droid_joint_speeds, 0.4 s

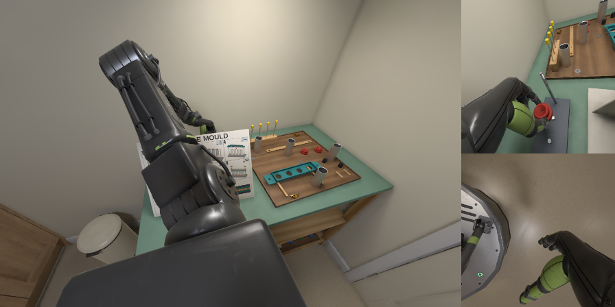R joints 20 28 -110 32 105 -21 24, 122 -332 438, -71 23 -67, 61 -28 -74, 96, tips 15 -12 123, 21 106 124, 4 106 125, -13 107 122, -28 104 102. L joints 34 123 -102 80 27 37 99, 132 713 955, 15 -21 -97, -83 -55 -1, 16, tips 15 -25 124, 15 -66 125, 6 -45 63, -10 -43 56, -22 -42 51. Torso joints 448. Base. Head 73 42. Camera 44 82 1424, 22 71 -67, 96 -29 0

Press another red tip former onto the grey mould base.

[-0.01, -0.01, 0.01, -0.02, 0.01, 0.00, -0.02, 0.00, 0.000, 0.000, 0.000, 0.000, 0.000, 0.000, 0.000, 0.000, 0.000, 0.000, 0.000, 0.000, 0.000, 0.000, 0.000, 0.00, -0.04, -0.02, -0.01, 0.06, -0.02, -0.05, 0.99, 0.000, 0.000, 0.000, 0.000, 0.000, 0.000, 0.000, 0.000, 0.000, 0.000, 0.000, 0.000, 0.000, 0.000, 0.000, 0.001, 0.000, 0.000, 0.000, 0.00, 0.00]
